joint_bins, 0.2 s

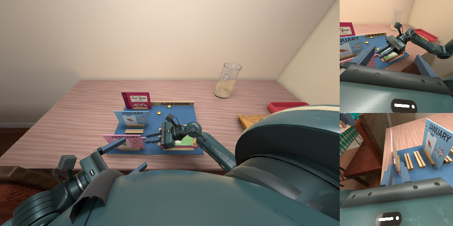R joints -10 22 -11 120 -108 54 -54, 386 -71 880, 42 84 -34, 89 -45 0, 20. L joints 18 55 -56 142 -136 19 1, 295 3 983, 32 -93 -20, -95 -33 1, 110. Torso joints 404. Base. Head -27 46. Camera 101 -36 1332, 62 -31 -72, -45 -89 0

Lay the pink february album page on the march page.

137 119 117 119 117 125 130 46 128 128 128 128 128 128 128 255 128 128 128 128 128 128
